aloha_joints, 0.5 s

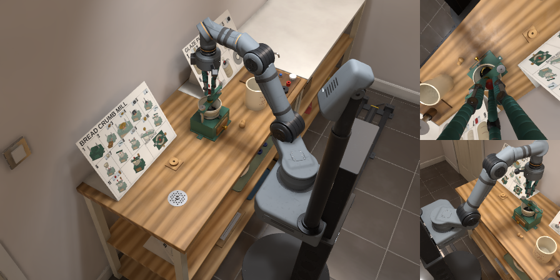R joints 47 -39 26 67 -33 105 -42, 553 -174 241, 0 0 -100, 0 100 0, 20. Torso joints 714. Base. Camera -157 994 1423, 35 -58 -74, -86 -52 0
[0.825, -0.675, 0.454, 1.172, -0.581, 1.840, -0.732, 0.16, 0.714, 0.000, 0.000, 0.000]

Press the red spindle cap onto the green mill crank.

[0.795, -0.576, 0.540, 1.048, -0.611, 1.886, -0.824, 0.08, 0.714, 0.000, 0.000, 0.000]
